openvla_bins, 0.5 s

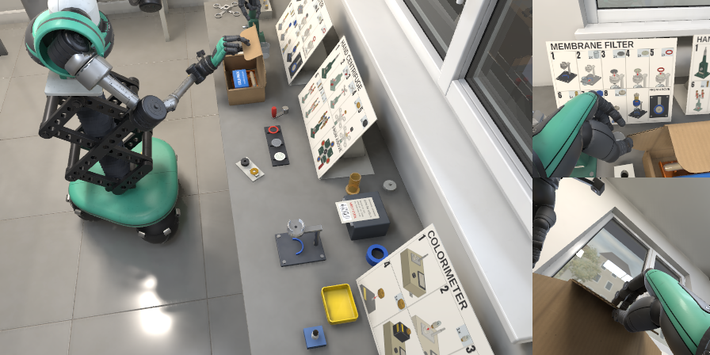R -76 -493 1642, 99 -10 12, 3 -62 -78, 1, tips 15 40 124, 24 55 126, 5 56 126, -10 43 56, -22 42 51. L -54 -635 1741, 22 93 31, -93 29 -21, 11, tips 15 -29 124, 15 -65 126, 6 -44 74, -10 -40 66, -21 -39 60. Base. Camera 1933, -1 -62 -78

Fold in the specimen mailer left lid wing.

93 123 113 128 128 128 22 127 118 130 128 136 129 127 136 130 128 128 128 128 128 128 128 128 128 128 128 128 29 128 128 128 128 128 128 128 128 128 128 128 128 128 128 128 128 128 128
